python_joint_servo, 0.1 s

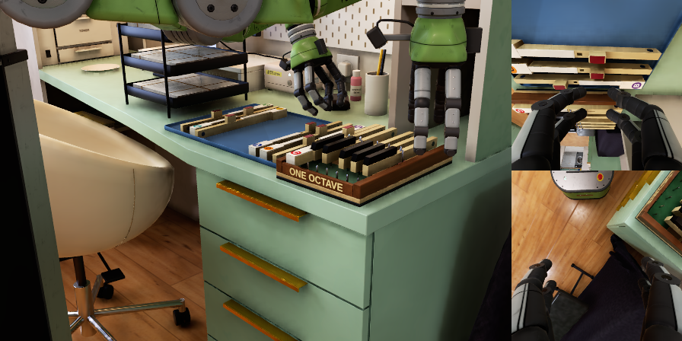R joints -32 29 41 37 128 137 70, 553 94 176, 0 0 -100, 0 100 0, 126, tips 18 -74 147, 18 74 147, -18 74 147, -18 -74 147. L joints 64 2 51 47 75 -130 -138, 377 551 91, 36 -28 -89, 60 80 0, 30, tips 19 23 146, 18 -23 147, -18 -23 146, -18 23 146. Torso joints 687. Base. Camera 472 -701 407, -19 92 -35, 98 19 -3
right.servo_j([-0.551, 0.503, 0.724, 0.643, 2.242, 2.385, 1.223])
right.gripper.move(0.126)
right.move_thumb(0.018, -0.074, 0.147)
right.move_index(0.018, 0.074, 0.147)
right.move_middle(-0.018, 0.074, 0.147)
right.move_ring(-0.018, -0.074, 0.147)
left.servo_j([1.119, 0.035, 0.882, 0.821, 1.300, -2.273, -2.416])
left.gripper.move(0.030)
left.move_thumb(0.019, 0.023, 0.146)
left.move_index(0.018, -0.023, 0.147)
left.move_middle(-0.018, -0.023, 0.146)
left.move_ring(-0.018, 0.023, 0.146)
torso.move(0.687)
base.move(0.000, 0.000, 0.000)

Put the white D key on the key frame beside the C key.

left.servo_j([1.121, 0.042, 0.839, 0.828, 1.271, -2.233, -2.458])
left.gripper.move(0.036)
left.move_thumb(0.019, 0.026, 0.146)
left.move_index(0.018, -0.026, 0.147)
left.move_middle(-0.018, -0.027, 0.146)
left.move_ring(-0.018, 0.026, 0.146)
